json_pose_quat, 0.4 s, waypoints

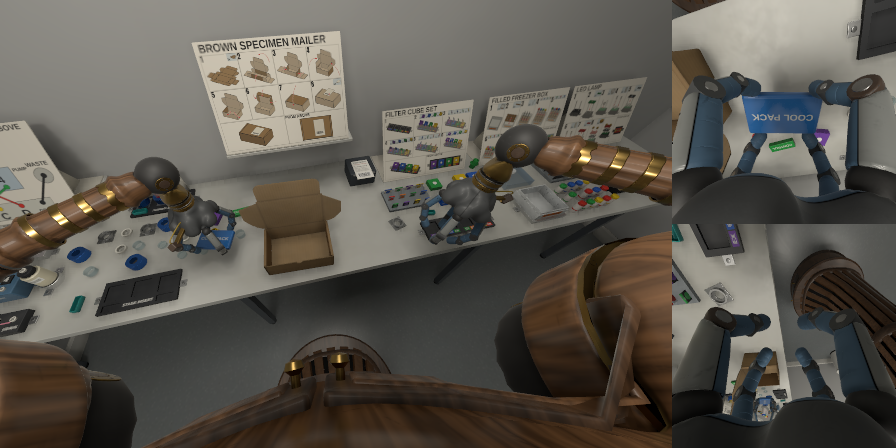R 416 -360 209, -5 23 -97, -70 69 20, 60, tips 0 -40 179, 39 0 179, 0 40 179, -40 0 179. L 537 338 125, 1 0 -100, -60 80 -1, 96, tips 0 59 178, 58 2 178, -2 -57 178, -58 -1 178. Base. Head -8 56. Camera 106 -10 765, 56 -8 -83, -14 -99 0
{"right": {"position": [0.416, -0.360, 0.209], "rotation": [0.021, -0.377, 0.919, 0.116], "gripper": 0.060, "thumb": [0.000, -0.040, 0.179], "index": [0.039, 0.000, 0.179], "middle": [0.000, 0.040, 0.179], "ring": [-0.040, 0.000, 0.179]}, "left": {"position": [0.537, 0.338, 0.125], "rotation": [0.005, -0.314, 0.949, -0.001], "gripper": 0.096, "thumb": [0.000, 0.059, 0.178], "index": [0.058, 0.002, 0.178], "middle": [-0.002, -0.057, 0.178], "ring": [-0.058, -0.001, 0.178]}, "base": [0.000, 0.000, 0.000], "head": [-0.138, 0.969]}

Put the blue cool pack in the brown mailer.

{"right": {"ring": [-0.039, 0.000, 0.179]}, "left": {"position": [0.484, 0.284, 0.125], "rotation": [-0.001, -0.338, 0.941, -0.001], "gripper": 0.081, "thumb": [0.000, 0.047, 0.175], "index": [0.040, -0.007, 0.174], "middle": [0.010, -0.042, 0.174], "ring": [-0.042, 0.012, 0.174]}}
